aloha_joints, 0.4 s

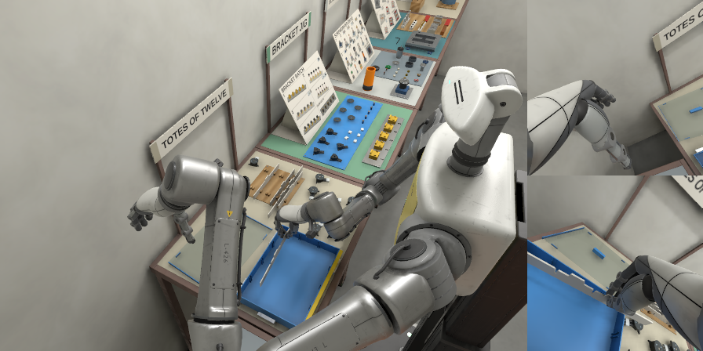R joints 17 18 -63 123 -17 -101 69, 460 -39 110, 8 -1 -100, 99 -9 8, 0, tips 17 42 134, 26 57 135, 7 59 135, -11 45 63. L joints 56 66 -21 126 67 -102 57, 601 307 490, 0 0 -100, -100 0 0, 104, tips 9 10 133, 25 -112 135, 6 -113 135, -11 -113 131. Torso joints 831. Base. Camera 185 668 1133, 32 -64 -70, -91 -41 -3
[0.970, 1.155, -0.374, 2.191, 1.175, -1.789, 0.990, 1.00, 0.009, 0.010, 0.133, 0.025, -0.112, 0.135, 0.006, -0.113, 0.135, -0.011, -0.113, 0.131, 0.301, 0.313, -1.096, 2.147, -0.302, -1.766, 1.211, 0.00, 0.017, 0.042, 0.134, 0.026, 0.057, 0.135, 0.007, 0.059, 0.135, -0.011, 0.045, 0.063, 0.831, 0.000, 0.000, 0.000]

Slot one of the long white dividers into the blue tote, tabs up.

[0.972, 1.153, -0.376, 2.191, 1.174, -1.789, 0.992, 1.00, 0.009, 0.010, 0.133, 0.025, -0.112, 0.135, 0.006, -0.113, 0.135, -0.011, -0.113, 0.131, 0.302, 0.218, -1.170, 2.080, -0.361, -1.797, 1.246, 0.00, 0.018, 0.048, 0.133, 0.025, 0.054, 0.135, 0.006, 0.058, 0.134, -0.011, 0.045, 0.063, 0.831, 0.000, 0.000, 0.000]
